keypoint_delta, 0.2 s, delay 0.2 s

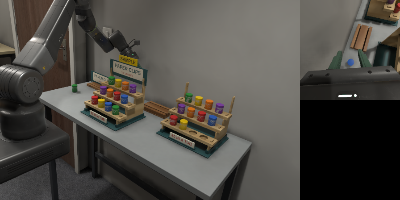R -21 362 1251, 62 76 -20, -29 -1 -96, 44. Base. Camera 1358, 3 38 92, 100 -9 0

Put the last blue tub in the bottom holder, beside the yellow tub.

R491590510501498496497498497 B500500500
